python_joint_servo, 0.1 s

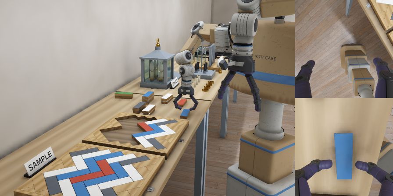R joints 82 115 -127 127 -49 -22 -34, 70 -501 30, 0 0 -100, -60 80 0, 45, tips 0 -31 130, 0 31 130. L joints 130 7 -125 77 -72 45 -115, 441 167 330, 0 0 -100, 0 -100 0, 126, tips 0 75 146, 0 -74 147. Torso joints 570. Base. Camera 1218 794 638, -54 -79 -30, -82 57 -1
right.servo_j([1.435, 2.007, -2.225, 2.216, -0.861, -0.389, -0.600])
right.gripper.move(0.045)
right.move_thumb(0.000, -0.031, 0.130)
right.move_index(0.000, 0.031, 0.130)
left.servo_j([2.275, 0.118, -2.173, 1.336, -1.261, 0.784, -2.015])
left.gripper.move(0.126)
left.move_thumb(0.000, 0.075, 0.146)
left.move_index(0.000, -0.074, 0.147)
torso.move(0.570)
base.move(0.000, 0.000, 0.000)

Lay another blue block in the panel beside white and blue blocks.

right.servo_j([1.443, 1.973, -2.283, 2.186, -0.805, -0.397, -0.656])
right.move_index(0.000, 0.030, 0.130)
left.servo_j([2.275, 0.117, -2.174, 1.335, -1.261, 0.784, -2.015])
